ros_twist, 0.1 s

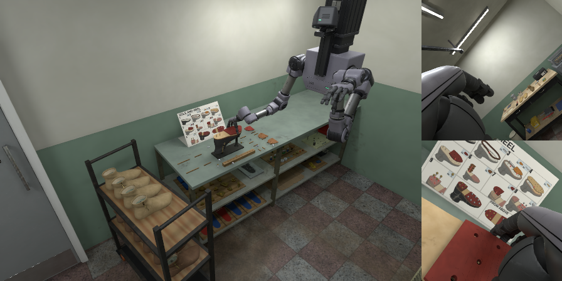R 385 -490 191, 3 -2 -100, -2 -100 2, 96, tips 15 -15 122, 26 107 124, 5 107 125, -16 106 122, -39 99 105. L 513 339 733, 63 20 -75, -77 -1 -64, 96, tips 15 12 123, 26 -105 124, 5 -106 125, -16 -106 122, -40 -102 103. Base. Camera 1507 904 1232, -46 -71 -54, -83 56 -3

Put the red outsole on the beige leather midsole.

right_twist: {linear: {x: 0.006, y: 0.004, z: -0.007}, angular: {x: 0.00, y: 0.00, z: 0.00}}
right_gripper: {position: 0.092}
right_thumb: {thumb_x: 0.000, thumb_y: 0.000, thumb_z: 0.000}
right_index: {index_x: 0.000, index_y: 0.000, index_z: 0.000}
right_middle: {middle_x: 0.000, middle_y: 0.000, middle_z: 0.000}
right_ring: {ring_x: 0.000, ring_y: 0.000, ring_z: 0.000}
right_little: {little_x: 0.000, little_y: 0.000, little_z: 0.000}
left_twist: {linear: {x: 0.000, y: 0.000, z: 0.000}, angular: {x: 0.00, y: 0.00, z: 0.00}}
left_gripper: {position: 0.096}
left_thumb: {thumb_x: 0.000, thumb_y: 0.000, thumb_z: 0.000}
left_index: {index_x: 0.000, index_y: 0.000, index_z: 0.000}
left_middle: {middle_x: 0.000, middle_y: 0.000, middle_z: 0.000}
left_ring: {ring_x: 0.000, ring_y: 0.000, ring_z: 0.000}
left_little: {little_x: 0.000, little_y: 0.000, little_z: 0.000}
cmd_vel: {linear: {x: 0.000, y: 0.000}, angular: {z: 0.00}}
